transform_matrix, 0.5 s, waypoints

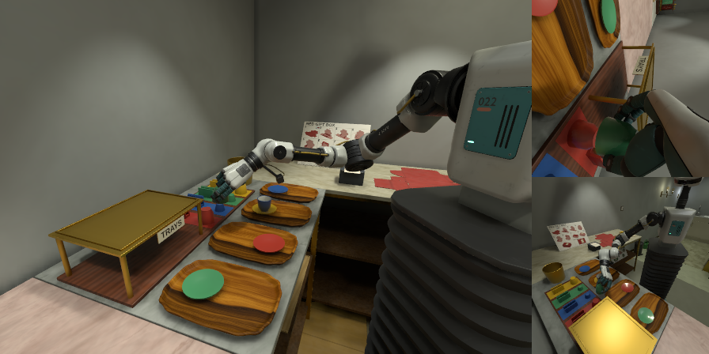R 537 -462 116, 63 -36 -69, 50 87 1, 45, tips 15 16 124, 24 77 125, 6 75 126, -10 43 56, -22 42 51. Base. Camera 530 321 445, -17 -93 -32, -98 18 2
matrix: -0.595 0.500 0.629 0.537 0.348 0.866 -0.359 -0.462 -0.725 0.006 -0.689 0.116; gripper: 0.045; thumb: 0.015 0.016 0.124; index: 0.024 0.077 0.125; middle: 0.006 0.075 0.126; ring: -0.010 0.043 0.056; little: -0.022 0.042 0.051
base: 0.000 0.000 0.000

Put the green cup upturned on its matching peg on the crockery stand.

matrix: -0.595 0.501 0.629 0.537 0.348 0.866 -0.360 -0.461 -0.725 0.005 -0.689 0.116; gripper: 0.030; thumb: 0.017 0.045 0.117; index: 0.023 0.062 0.123; middle: 0.006 0.062 0.121; ring: -0.011 0.043 0.056; little: -0.021 0.041 0.051
base: -0.007 -0.027 0.000
